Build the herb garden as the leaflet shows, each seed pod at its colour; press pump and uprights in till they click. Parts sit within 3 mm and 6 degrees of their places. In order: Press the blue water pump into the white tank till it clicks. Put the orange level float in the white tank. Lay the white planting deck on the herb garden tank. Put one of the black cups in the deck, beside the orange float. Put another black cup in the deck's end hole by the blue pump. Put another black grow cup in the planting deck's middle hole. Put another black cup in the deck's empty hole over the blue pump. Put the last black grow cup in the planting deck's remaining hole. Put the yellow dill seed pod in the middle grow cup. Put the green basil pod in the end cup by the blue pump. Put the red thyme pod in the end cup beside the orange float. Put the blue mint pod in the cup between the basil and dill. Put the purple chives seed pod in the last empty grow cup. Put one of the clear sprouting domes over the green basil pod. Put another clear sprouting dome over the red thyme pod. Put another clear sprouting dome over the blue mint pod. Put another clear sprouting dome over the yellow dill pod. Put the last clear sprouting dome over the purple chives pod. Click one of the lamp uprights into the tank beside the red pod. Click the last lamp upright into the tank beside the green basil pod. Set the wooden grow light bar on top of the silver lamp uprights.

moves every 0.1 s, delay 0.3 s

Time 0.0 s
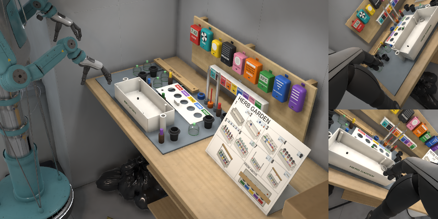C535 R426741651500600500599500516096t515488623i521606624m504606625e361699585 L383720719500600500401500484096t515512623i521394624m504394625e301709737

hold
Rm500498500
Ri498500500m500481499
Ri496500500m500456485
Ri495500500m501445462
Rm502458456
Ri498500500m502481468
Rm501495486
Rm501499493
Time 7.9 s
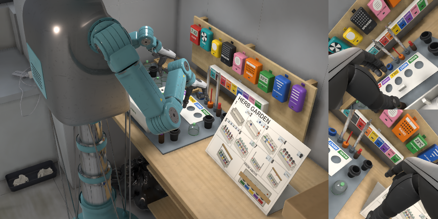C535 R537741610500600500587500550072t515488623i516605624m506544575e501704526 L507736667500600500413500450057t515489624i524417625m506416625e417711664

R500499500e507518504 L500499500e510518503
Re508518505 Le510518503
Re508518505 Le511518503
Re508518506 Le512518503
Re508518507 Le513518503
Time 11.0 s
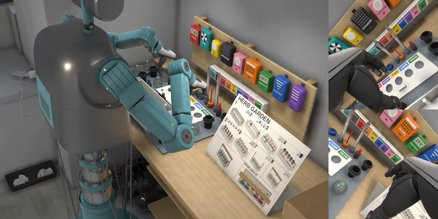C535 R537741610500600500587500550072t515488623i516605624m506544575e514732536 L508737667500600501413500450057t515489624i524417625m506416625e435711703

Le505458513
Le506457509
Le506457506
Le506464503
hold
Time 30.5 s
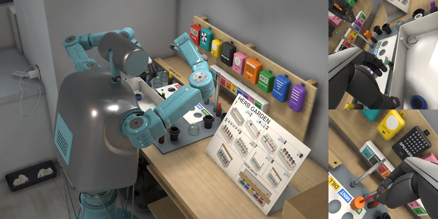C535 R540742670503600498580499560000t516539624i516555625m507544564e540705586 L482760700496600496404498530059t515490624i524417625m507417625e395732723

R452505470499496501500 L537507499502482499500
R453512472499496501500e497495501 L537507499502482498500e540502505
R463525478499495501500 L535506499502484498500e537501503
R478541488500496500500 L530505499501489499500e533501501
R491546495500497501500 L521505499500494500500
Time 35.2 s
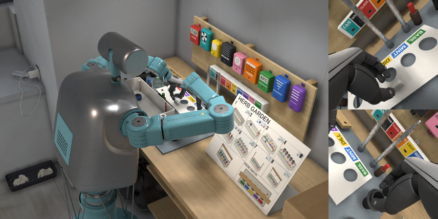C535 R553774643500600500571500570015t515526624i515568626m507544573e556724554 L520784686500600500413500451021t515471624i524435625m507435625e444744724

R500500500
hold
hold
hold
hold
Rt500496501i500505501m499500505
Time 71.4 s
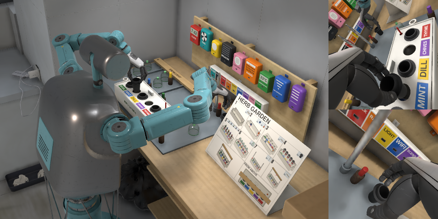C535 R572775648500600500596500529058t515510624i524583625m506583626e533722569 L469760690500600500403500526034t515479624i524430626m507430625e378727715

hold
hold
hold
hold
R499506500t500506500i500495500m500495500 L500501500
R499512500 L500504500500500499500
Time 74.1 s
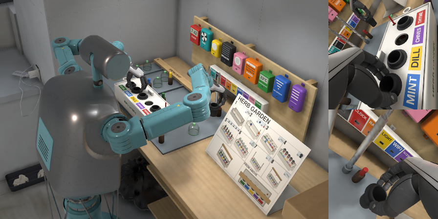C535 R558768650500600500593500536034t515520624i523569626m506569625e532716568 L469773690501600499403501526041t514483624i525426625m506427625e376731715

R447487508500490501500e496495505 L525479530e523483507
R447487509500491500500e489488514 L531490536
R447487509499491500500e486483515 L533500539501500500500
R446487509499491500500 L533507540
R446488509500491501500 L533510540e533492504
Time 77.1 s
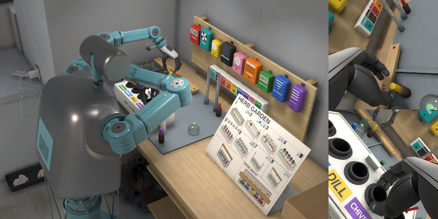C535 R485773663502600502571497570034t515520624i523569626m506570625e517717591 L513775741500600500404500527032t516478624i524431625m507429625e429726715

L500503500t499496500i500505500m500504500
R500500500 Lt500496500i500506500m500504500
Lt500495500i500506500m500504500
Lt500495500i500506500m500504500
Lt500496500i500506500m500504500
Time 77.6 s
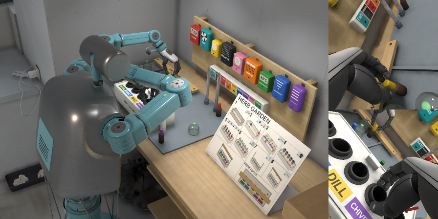C535 R485773663502600502571497570034t515520624i523569626m506570625e517717591 L513780741500600500404500527020t515472624i524439626m507435625e429728716

Lt500495500i500506500m500504500
Lt500501500i500501499m500505500
Lt500501500m500505500
Rt500505499i500497499m500498499 L499494499m500505500
R500501500t500499500i500499500m500499500 L498484496t501497499i500501500m500499500
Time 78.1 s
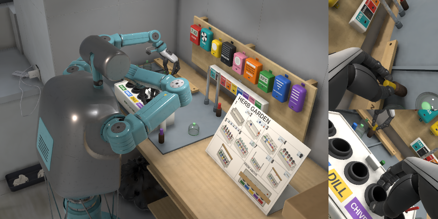C535 R485773663502600502571497570034t515520624i523569626m506570625e517717591 L513780741500600500404500527010t515468625i524445626m507442625e429728716

Ri500501500m500501500 L493475488500502500500t501492498i499503499m500500499
Rt500499500i500502500m500502500 L487470476500506500500t501489497i499505499m499502498e477482504
Rt500499500i500503500m500503500 L482470467500509500500t500491498e471482504
Rt500498500i500503500m500503500 L479473461500510500500t501491498i499505498m500504498e470486504
R501494499t500492500i500511500m500509500 L477478458500510500500t501491498i499506498e469490503
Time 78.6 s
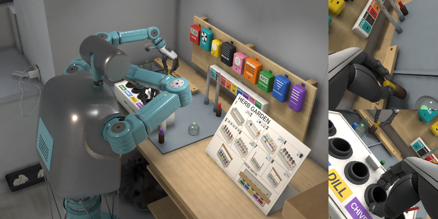C535 R485773663502600502571497570038t514518624i524570626m506571625e517717591 L510771736500600500405500530008t515467624i524445625m507443625e423723717

R504482497t501492500i500512499m500510500 L476482457499511501500t501490497m500505498
R513474490500501500500t501495500 L476482455499511501500
R527476480500502500500m500504500 L476483455499511501500
R538483472500503500500i500501500 L477483456499511500500
R544490468500504500500 L477483456499511500500
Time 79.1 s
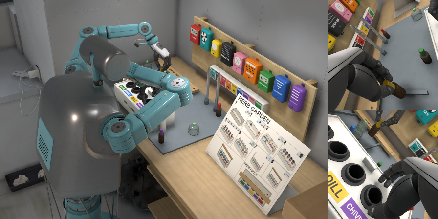C535 R488767661502600502571497570057t515510624i524583625m506582625e519714589 L498759715500600501412500547006t515466624i525446626m507443625e408718718

R546495467499504501500e526498455 L476483455499511500500e485496499
R547497467499504501500 L476484455499511501500e487494498
R549497471499504500500 L476489456500510501500e488495498
R552497478499505500500 L476496456500510501500
R555497488499505500500 L480506465499508500500
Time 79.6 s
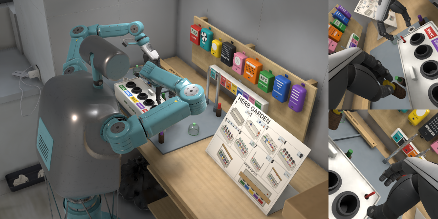C535 R510762645501600502576498565058t515510624i524584625m506583625e532713567 L485750692501600500422500563006t515466624i525446626m506443625e399716718

R557496499500504500500 L488514478
R555496510500504500500 L495515490
R552496521500504500500 L499509497t501494498i498505498m500503498
R549497529500504500500e495502523
R545497535500504499500e491501532 Lm500503499
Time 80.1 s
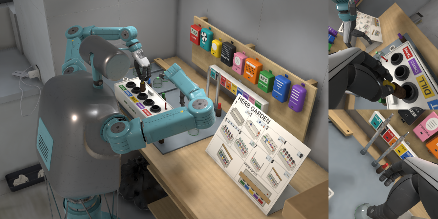C535 R538760640500600501580499559058t515510624i524584625m506583625e536716554 L477753677501600500429500571006t515466624i525446626m506443625e395718718

R543497538500504499500e487503540 Li499504498
R541497539500504499500e481503546
R537505535500504499500
R530521529501504499500
R521534521501503500500
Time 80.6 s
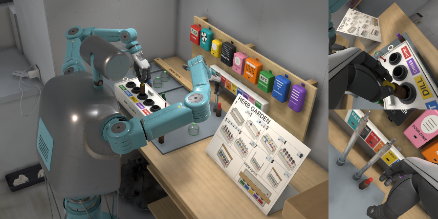C535 R563758657500600500585501553058t515510624i524584625m506583625e531718571 L477754677501600500429500571007t514467624i524446625m507444625e395718718

R510535512 L500500500
R502525505
R499512501
hold
hold
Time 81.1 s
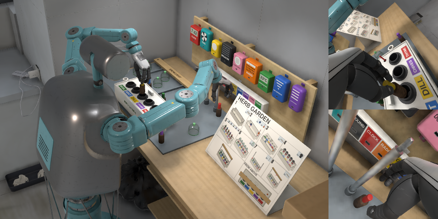C535 R572772665499600500587501550058t515510624i524584625m506583625e525727584 L477754677501600500429500571007t514467624i524446625m507444625e395718718

hold
L500501500498500500500
L500503500496500499500
L500512500496500499500
L500521499
L500527500
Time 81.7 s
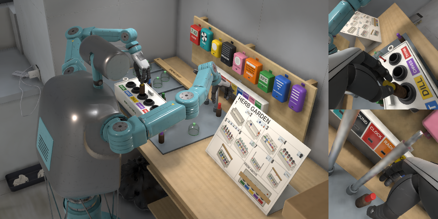C535 R572773665500600500587500550058t515510624i524584625m506583625e525727584 L477754676501600498430502571007t514467624i524446625m507444625e394719718

L500528500
L500525500
L499519500
L500510500
hold
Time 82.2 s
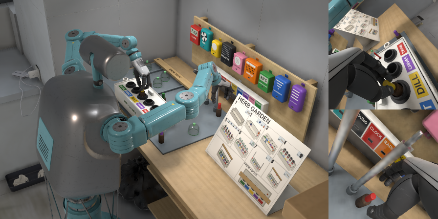C535 R572773665500600500587500550058t515510624i524584625m506583625e525727584 L477766676501600495429504571007t514467624i524446625m507444625e393724719

L500500500
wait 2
Rt500507500i500494500m500495500 Lt501497499i499502499m500502499
Rt500512500i500488500m500489500 Lt500499500i500501500m500501500
Rt500512500i500488500m500488500 Lt500501500i500499500m500499500
Rt500503500i500499500m500499500 Lt500501500i500498500m500498500
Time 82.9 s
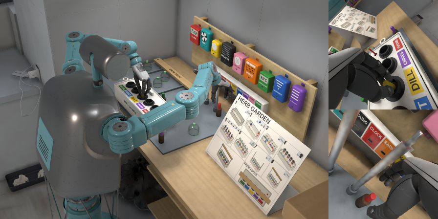C535 R572772665500600500587500550058t515510624i524584625m506583625e525727584 L477770676501600496430504571007t514467624i524446625m507444625e393725719

Ri500499500m500499500 Lt500502500i500497500m500497500
Rt500502500i500497500m500498500 Lt500503500i500497500m500497500
Lt500508500i500488500m500490500
Rt500500501i500501500m501500500 Lt501508500i500487500m500489500
Rt500504500i500499500m500498500 Lt501505500
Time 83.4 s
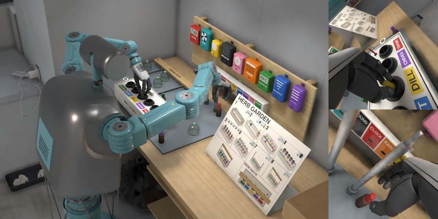C535 R572773665500600500587500550040t515519624i524574625m506574625e525727584 L477770676501600496430504571012t514469624i524444625m507441625e393725719

Rt500501500m500499500
Rt500503499
Rt499500500
Rt499500500
Rt500499500
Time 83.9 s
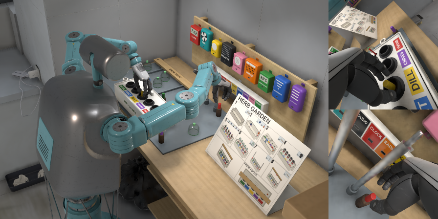C535 R572773665500600500587500550031t515524624i524570625m506570625e525727584 L477770676501600496430504571032t515477624i524430625m507430625e393725719

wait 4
L501495500e502495500
L502485501e503491500
L509477504501500500500
R500500500 L521475509
L532485514502500501500
L539501518
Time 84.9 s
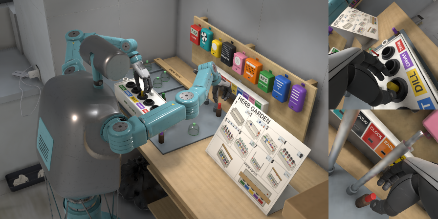C535 R572772665500600500587500550032t515523624i524570625m506570625e525727584 L478764677501600496430504571032t515477624i524430625m507430625e395722718

L540515519502500501500e539496499
L538523518502500501500e537501498
L531525514502500500500e529504498
L520523509
L510516505
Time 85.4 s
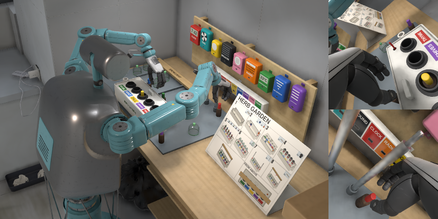C535 R572773665500600500587500550032t515523624i524570625m506570625e525727584 L497766685499600499430500571032t515477624i524430625m507430625e413718718

L504508502
hold
hold
L499500500
L499501500t500496500i500502500m500502500
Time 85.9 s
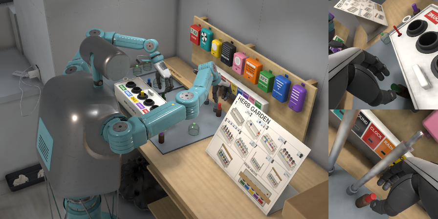C535 R572773665500600500587500550032t515523624i524570625m506570625e525727584 L503773688499600500430500571032t515477624i524430625m507430625e418721718

L500506500t500494500i500504500m500505500
L500513500501500500500
L500516500t500495500i500504500m500505500
L499515500t500496500i500504500m500505500
L499509500t500496500i500504500m500505500
Lt500496500i499504500m500505500
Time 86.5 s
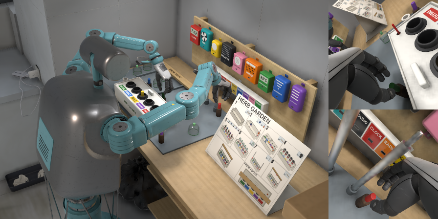C535 R572773665500600500587500550032t515523624i524570625m506570625e525727584 L503776688500600500430499571022t515472624i524434625m507434625e418722718

L500501500t500496500i499505500m500505500
Lt500496500i500505500m500505500
Lt500501500i500505500m500501500
Li500505500m500499500
Lt500497499i500501500m500502499
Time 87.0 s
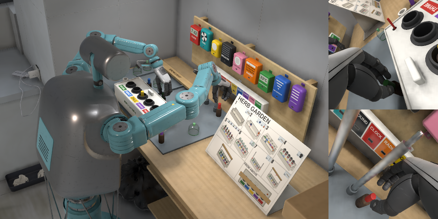C535 R572773665500600500587500550032t515523624i524570625m506570625e525727584 L503779688500600501430499571010t515466624i524440625m507441625e418723718

Lt500492498i499501499m499504499
Lt501491498
L500493500t501491498i499502499m500504499
L500481500i500503499m500504498
L500465501t500493498e497485498
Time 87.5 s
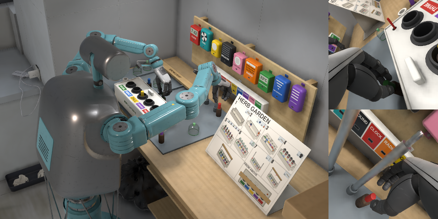C535 R572773665500600500587500550032t515523624i524570625m506570625e525727584 L503779688500600501430499571008t515466624i524443625m506442626e418723718

L499453501e497481497
L493447502e494479497
L484447505e487484498
L472456510e477490500
L460469515i499504499e465499502
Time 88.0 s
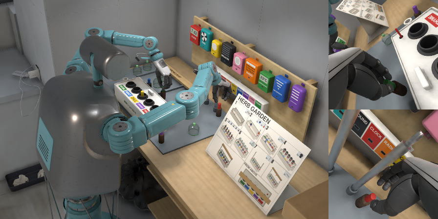C535 R572773665500600500587500550032t515523624i524570625m506570625e525727584 L502764688500600501430500571007t516464624i524442625m506442625e416716717

L451483518t500492498m500505498e456506502
L448495520t500491497i499505498e453514501
L447505520m500506498e452518498
L448511519
L455514516
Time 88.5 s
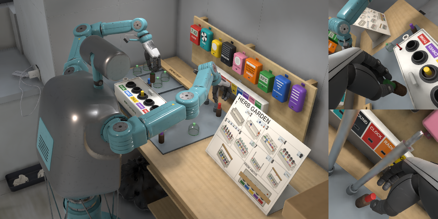C535 R572772665500600500587500550032t515523624i524570625m506570625e525727584 L483747695500600501430500571007t516464624i524442625m506442625e397717718

L468517512
L482515507
Lt500493498i499503499m499504498
hold
hold
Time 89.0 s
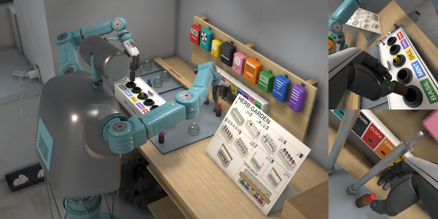C535 R572773665500600500587500550032t515523624i524570625m506570625e525727584 L462753704500600500430500571007t516465624i524443625m507443626e379727715

L500500500i499503499m500504498
R500501500t500502500i500498500m500498500
R500507500t500504500i500496500m500495500 L499501500500500498500
R500514500499500499500i500496500 L499504500501500496500
R500517500t500504500i500496500m500495500 L499512500
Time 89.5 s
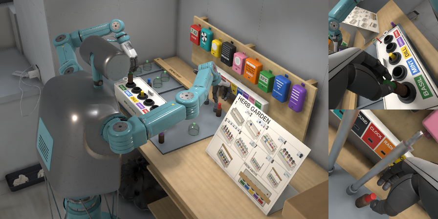C535 R572773665500600500587500550032t515523624i524570625m506570625e525727584 L461754704500600501430499571007t516465624i524443625m506443625e379727715

R499515500t500503500i500496500m500495500 L499520500
R500510500t500503500i500496500m500495500 L500526500500500499500
Rt500503500i500496500m500495500 L500528500
Rt500503500i500496500m500495500 L500525500
Rt500503500i500496500m500495500 L500518500
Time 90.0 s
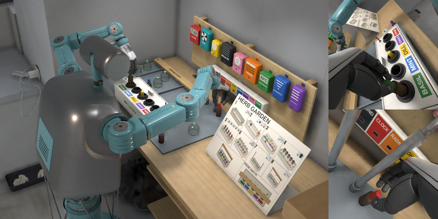C535 R572779665501600499587500550020t515528624i524564625m506563625e525731584 L460760704503600501430501571007t516465624i524443625m506443625e376730714

Rt500504500i500495500m500495500 L500510499
Ri500495500m500495500
Rt500499500i500495500m500499500
Rt500502499i500499499m500499499
Rt500506498i499499499m500498498 Lt499494498
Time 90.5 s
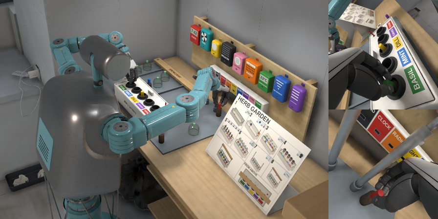C535 R572780665501600499587500550010t515532624i524558625m506556626e525731584 L460770704504600501430502571007t516465624i524443625m506443625e374731714

R499494499t501510498i499499499m500497498 Lt499497499i500502500m500502499
R497482496t500508498 Lt501500500i500499500m500501500
R492472488500497500500i500497499e512481480 Lt500501500m500499500
R482471476500491500500m500496499e522479460 Lt500501500i500498500m500498500
R475476465500486501500i499496499e526484446 L500500500t500502500i500498500m500497500
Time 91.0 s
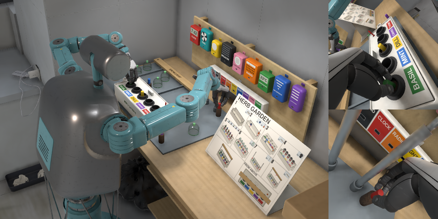C535 R572778665501600499587500550008t516533624i524557625m506555625e526729583 L460769704504600501430502571008t515465624i524443625m506442626e374731714

R469483457500483501500t500508498m499495498e524489440 Lt500503500i500497500m500497500
R466487455500481501500i499495498e518492440 Lt500508500i500492500m500491500
R464489455500481501500t501509497e512493444 Lt500509500i500490500m500490500
R461487458500481501500t501510497i499495498m500495498e507495451 L501496501
R456487464499481501500e503495460 L502487502
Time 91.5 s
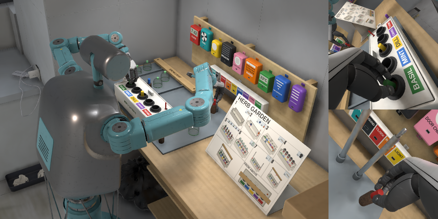C535 R560766650501600500574499567007t516534624i524557625m506555625e537722557 L460770704504600501430502571014t515468624i524439625m506439626e374731714

R452487474499481501500 L508480507500498501500
R447486485500481501500 L518481516499494501500
R445487497500481501500 L527491524499491501500
R445487509499481501500 L533505528499489501500
R446488519499481500500 L533516529499489502500
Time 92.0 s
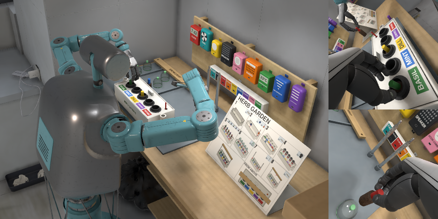C535 R537759632501600501548499588007t516534624i524556625m506555625e538719538 L463764706503600501428502570031t515476624i524430625m506430626e379728715

R448488524500482500500e494488534 L532522528500489502500e528493507
R450489526500482501500e492489536 L528521524500490501500e523494505
R451490527500483501500e490490538 L521516519500493500500
R457496524500487500500 L513511513500496500500
R468506517500493500500 L506506506
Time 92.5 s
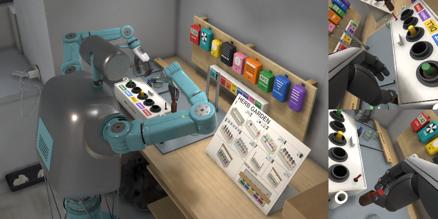C535 R510752640501600500517499599007t516534624i524556625m506555625e536714552 L479769720500600500416500555032t515476624i524430625m506430626e393725719

R482511509501497501500 L502501501
R493508503501499501500
hold
R500500500
hold
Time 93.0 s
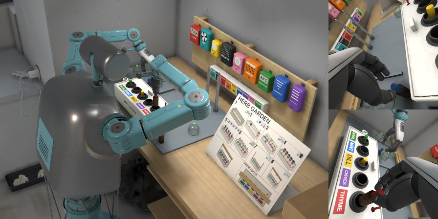C535 R493754649500600500501500600007t516534624i524556625m506555625e533713564 L484773724500600499414500551032t515476624i524430625m506430626e397725719

L500501500t500497500i500502500m500503499
R501501500501500499500 L500507500501500500500t500494500i500505500m500506499
R501503500502500498500 L500513500
R500511500 L500516500t500495500i500505500m500504500
R500520500 L499515501t500496500i500505500m500504500
R500527500t500509498 L499511501t500496500i500505500m500504500
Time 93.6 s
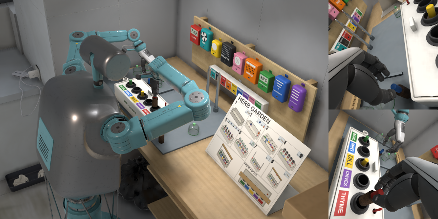C535 R493754649501600502501498600007t516534624i524556625m506555625e533714563 L484774724500600500414500551025t515473624i524433625m506434625e397725719

R500528500 L500504500t500496500i500505500m500504500
R500525499 Lt500496500i500505500m500504500
R500519499 Lt499496500i500505500m500504500
R500511500 L500500500t499495500i500505500m500504500
Lt500501500i499500500m500504500
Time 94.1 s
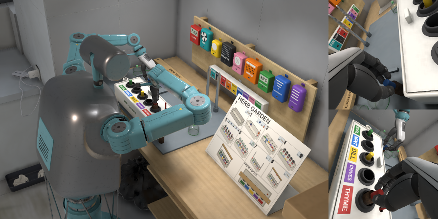C535 R493765649502600502501498600007t516534624i524556625m506555625e535721564 L484780724500600500414500551012t516467624i524440625m506439625e397727719

Lt501496498i499502499m500501499
Lt501491497i499504498m500502498
hold
Rt500505499i499497500m500497499 L500495500
Rt500501500i500499500m500499500 L500485500
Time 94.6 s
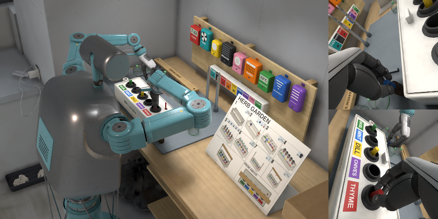C535 R493769649502600502501498600007t516534624i524556625m506555625e535723564 L484779724500600500414500551008t515466624i524443626m506443625e397727719

Rt500499500i500501500m500501500 L500472499m500503499
R500501500t500499500i500502500m500502500 L499461497i499505499
Rt500498500i500503500m500503500 L496455492e496487498
Rt500497500i500503500m500503500e500499500 L493454484t501492498e493486497
Rt500493500i500508500m500511500 L490458476i498505498e489490497
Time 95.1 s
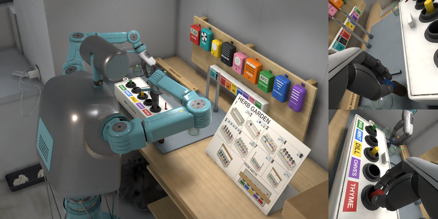C535 R493769649502600502501498600009t516532625i524557626m506556626e535723564 L484772724500600500414500550007t515464624i524443625m506442625e396724719

Rt500491500i500510500m500512500 L486466468e486493496
R500494500t500494500i500509500 L483474462t502490497i498506498m500504498
R500485497 L481483457i499506498
R502479491500497500500 L481493456
R505479479499491500500 L482503456
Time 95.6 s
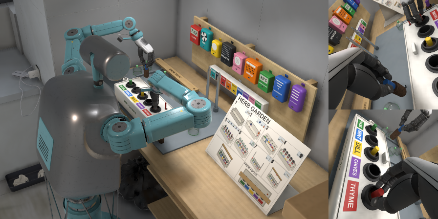C535 R493770649502600502501498600028t515524625i524567626m506567626e535722564 L479750712500600501414500550007t515464624i524443626m506442625e390720717

R507486469499486500500 L485511464
R508498463499483501500e509506461 L491517478
R508509462499483501500e508512460 L496517490
R508515462499483501500 L499510497
R508518462498483501500
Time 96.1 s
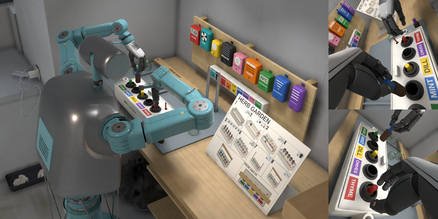C535 R495761639502600502486498599032t515523625i524570626m506570626e538720551 L469750692500600501414500550007t515464624i524443626m507442625e382723716

R508518463498483500500 L500500500
R507517467499485500500
R506514473499490500500
R504509482499494500500
R502504492
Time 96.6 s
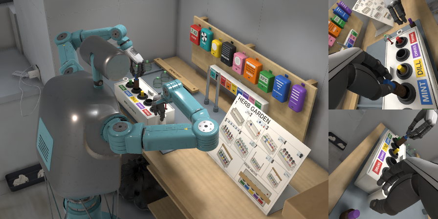C535 R499769619501600501457500590032t515523625i524570626m506570626e539730531 L469754690500600500414500550007t515464624i524443626m507442625e381725716

hold
R500500500
hold
R500501500t500504500i500497500m500497500
R500507500t500507500i500494500m500494500 L500501501498500500500
